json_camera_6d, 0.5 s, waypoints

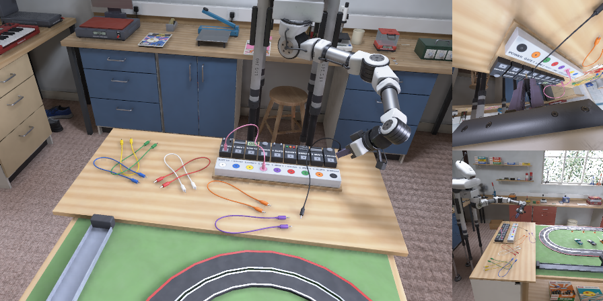R 407 10 1255, -45 31 84, -75 37 -54, 12. Base. Camera 890, 2 -81 -58
{"arm": {"position": [0.407, 0.010, 1.255], "rotation": [0.478, 0.876, -0.061, -0.753, 0.373, -0.543], "gripper": 0.012}, "base": [0.000, 0.000, 0.000]}

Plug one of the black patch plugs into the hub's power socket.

{"arm": {"position": [0.405, 0.061, 1.293], "rotation": [0.454, 0.891, 0.002, -0.743, 0.379, -0.552], "gripper": 0.000}, "base": [0.000, 0.000, 0.000]}
